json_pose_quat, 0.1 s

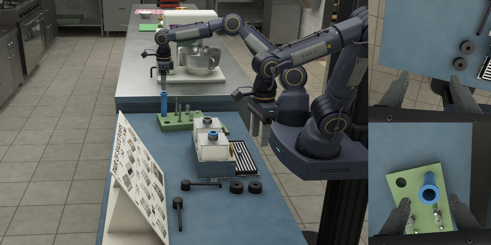R 603 -392 189, 0 1 -100, 1 -100 -1, 56. L 341 352 271, 0 0 -100, 17 -98 0, 58. Base. Camera 668 1473 820, -8 -91 -40, -100 8 1
{"right": {"position": [0.603, -0.392, 0.189], "rotation": [0.004, -1.000, -0.004, 0.000], "gripper": 0.056}, "left": {"position": [0.341, 0.352, 0.271], "rotation": [0.002, -0.996, -0.087, 0.001], "gripper": 0.058}, "base": [0.000, 0.000, 0.000]}

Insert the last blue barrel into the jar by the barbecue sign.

{"right": {"position": [0.603, -0.391, 0.182], "rotation": [0.002, -1.000, -0.003, -0.002]}}
